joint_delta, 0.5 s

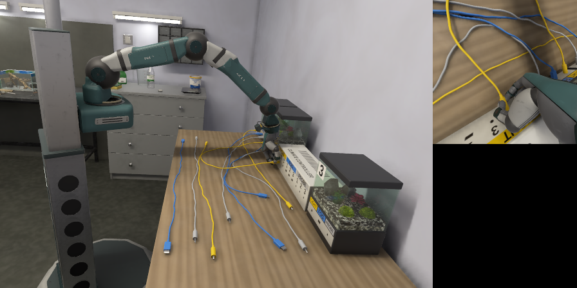R joints 28 65 65 36 -112, 635 -354 28, 10 -69 -72, 23 72 -66, 0, tips 24 38 105, 18 57 108, 7 45 63. Torso joints 659. Base. Camera -175 -1076 491, 53 77 -35, 84 -54 8

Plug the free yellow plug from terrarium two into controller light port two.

R499503480517501500t498522484i505477484m500500500 B500500500
